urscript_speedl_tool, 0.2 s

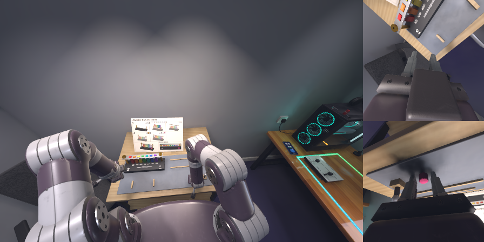R 93 899 338, 3 91 42, -100 0 6, 37. L -360 713 298, -19 93 32, 47 37 -80, 34. Base. Camera 927, 0 70 72, 100 0 0

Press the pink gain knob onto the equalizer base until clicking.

speedl(in_tool([0.000, 0.003, 0.004, 0.00, 0.00, 0.00]), a=5) # right
rq_move(154) # right
speedl(in_tool([0.000, 0.000, 0.000, 0.00, 0.00, 0.00]), a=5) # left
rq_move(162) # left
set_base([0.000, 0.000, 0.00])
